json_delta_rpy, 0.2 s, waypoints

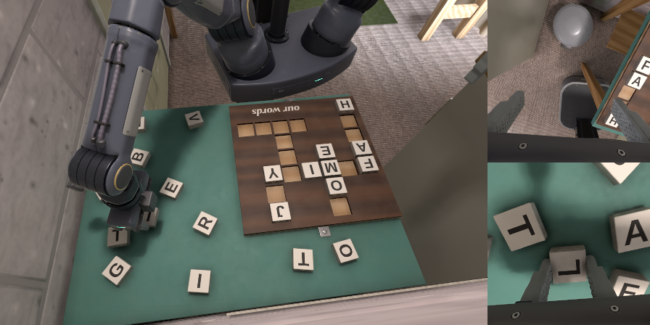R 441 -559 21, 0 0 -100, -89 45 0, 41. L 501 200 244, 0 0 -100, 0 -100 0, 110. Base. Camera 697 -434 615, -44 20 -88, 38 92 1

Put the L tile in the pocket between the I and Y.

{"right": {"position": {"x": -0.3, "y": -0.3, "z": 8.8}, "rotation": {"roll": 0.0, "pitch": 0.0, "yaw": -0.1}, "grip": 0.30}, "left": {"position": {"x": 0.1, "y": -0.3, "z": 0.1}, "rotation": {"roll": 0.0, "pitch": -0.1, "yaw": 0.0}}, "base": {"forward": 0.0, "left": 0.1, "turn_left": 0.0}}
